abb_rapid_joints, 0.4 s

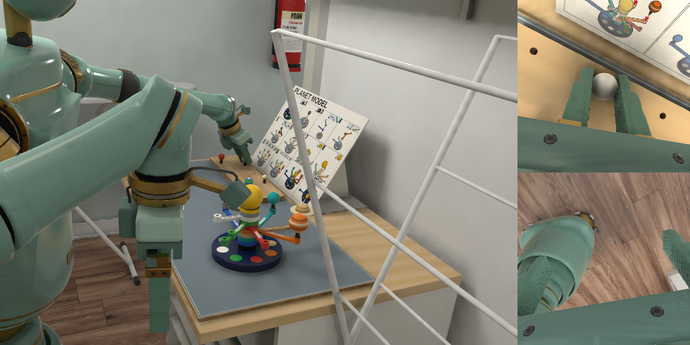R joints 139 88 -109 134 150 -128 93, 338 -367 245, 0 0 -100, 0 -100 0, 110. L joints 61 68 -59 65 81 -61 -132, 572 632 48, 43 25 -87, 51 -86 0, 22. Torso joints 252. Base. Camera 353 -890 601, 16 92 -36, 99 -15 7
T_ROB_R: MoveAbsJ [138.9,88.4,-108.9,134.2,149.6,-128.2,93.0], vmax, fine, tool0;
T_ROB_R: g_MoveTo 110.0;
T_ROB_L: MoveAbsJ [61.4,68.4,-58.7,65.4,81.3,-60.6,-132.3], vmax, fine, tool0;
T_ROB_L: g_MoveTo 21.5;
Set_torso [251.8];
Set_base [0.0,0.0,0.0];

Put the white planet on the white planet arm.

T_ROB_L: MoveAbsJ [62.8,69.9,-58.1,67.9,82.3,-63.9,-130.7], vmax, fine, tool0;
T_ROB_L: g_MoveTo 0.0;
Set_base [0.1,-0.1,0.0];
